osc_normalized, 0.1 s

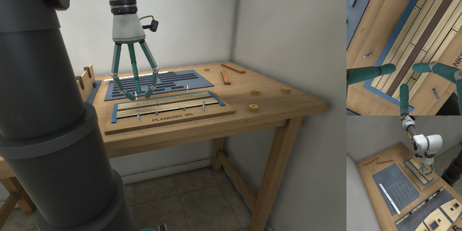R 251 -132 879, 5 -2 -100, -100 0 -5, 33, tips 0 -23 199, 20 11 200, -20 12 199. Base. Camera -242 -130 1070, 86 -17 -49, -23 -97 -6

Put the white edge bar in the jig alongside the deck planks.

[0.182, -0.003, 0.001, 0.000, 0.007, 0.013, 0.62, 0.000, 0.000, 0.000, 0.000, 0.000, 0.000, 0.000, 0.000, 0.000, 0.000, 0.000, 0.000]
